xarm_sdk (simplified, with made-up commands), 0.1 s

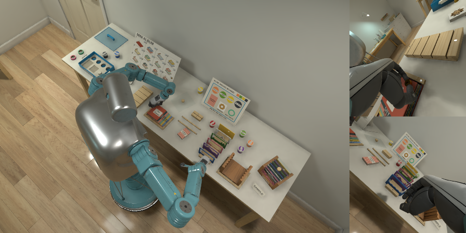R 329 -361 972, 0 0 -100, 95 30 0, 11, tips 15 33 125, 22 60 126, 4 60 125. L 370 211 829, 0 0 -100, 97 -25 0, 7, tips 18 -31 106, 18 -62 108, 6 -44 63. Base. Camera -90 -664 2438, 28 40 -87, 82 -57 1
right.set_servo_cartesian([328.5, -361.2, 971.8, -179.9, -0.1, 107.7])
right.set_gripper_position(101)
right.move_thumb(14.9, 33.4, 124.5)
right.move_index(21.5, 59.8, 125.9)
right.move_middle(4.2, 59.9, 125.4)
left.set_servo_cartesian([369.9, 210.7, 829.3, -179.8, -0.2, 75.3])
left.set_gripper_position(59)
left.move_thumb(17.6, -31.4, 106.3)
left.move_index(17.9, -61.7, 108.4)
left.move_middle(6.2, -44.5, 63.1)
base.move(0.0, 0.0, 0.0)

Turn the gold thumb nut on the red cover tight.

right.set_servo_cartesian([328.6, -361.2, 971.7, -179.9, -0.1, 107.7])
right.set_gripper_position(102)
right.move_thumb(15.0, 32.8, 124.5)
right.move_index(21.5, 59.7, 125.9)
right.move_middle(4.3, 59.7, 125.3)
left.set_servo_cartesian([369.9, 210.6, 829.2, -179.8, -0.2, 75.3])
left.set_gripper_position(89)
left.move_thumb(17.7, -29.4, 106.3)
left.move_index(17.9, -63.2, 107.4)
left.move_middle(6.2, -44.5, 63.0)
